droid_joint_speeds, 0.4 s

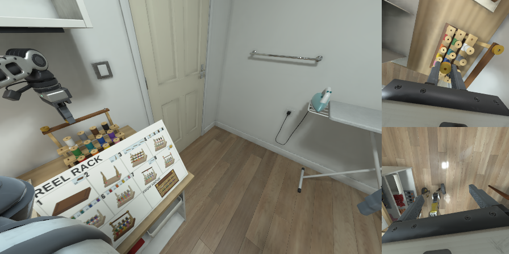R joints 96 71 -91 114 -86 94 -136, 387 -314 264, 0 0 -100, 0 -100 0, 110. L joints 55 98 -49 71 93 -98 151, 286 656 294, 0 0 -100, 7 100 0, 25. Torso joints 485. Base. Head 26 37. Camera 118 38 572, 72 35 -60, 44 -90 0

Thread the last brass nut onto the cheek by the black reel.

[0.00, 0.00, 0.00, 0.01, 0.00, 0.00, 0.00, 0.00, 0.00, 0.01, 0.00, 0.00, 0.01, 0.00, 0.00, 0.86, 0.000, 0.272, 0.000, 0.000, 0.00, 0.00]
